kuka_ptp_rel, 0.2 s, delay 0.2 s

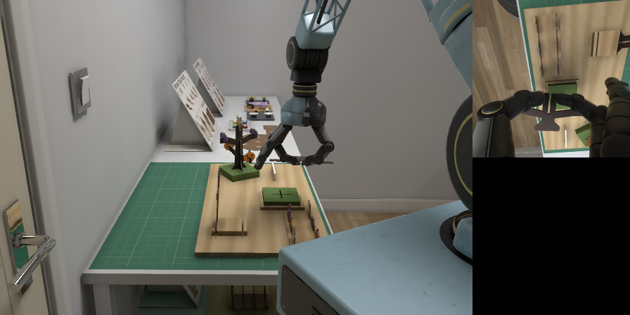R joints 17 40 2 100 0 42 -71, 711 -172 159, -3 3 -100, 56 83 1, 17, tips 0 -23 158, 30 106 171, 0 17 160, -30 106 171. Torso joints 586. Camera -169 453 538, 85 -42 -32, -45 -90 0

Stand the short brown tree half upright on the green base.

PTP_REL {A1 -1.63, A2 0.16, A3 -2.36, A4 -0.79, A5 2.40, A6 0.19, A7 8.14}
GRIP(2.0)
